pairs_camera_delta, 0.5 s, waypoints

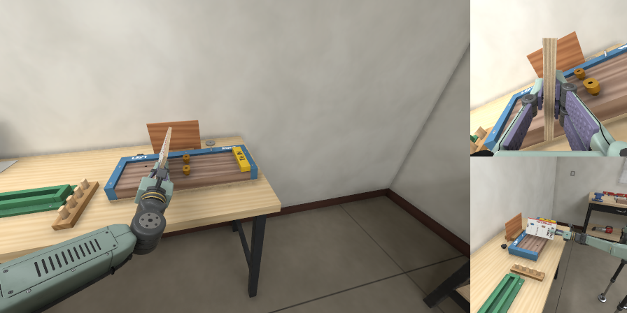R -243 37 602, -21 -50 84, 88 28 39, 11. Base. Camera 492, 0 -86 -52

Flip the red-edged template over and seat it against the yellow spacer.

position x=+116 y=-9 z=+28 rotation rx=-6.6 ry=-17.5 rz=+28.1 grip=-11 | base forward=+0 left=+0 turn_left=+0.0
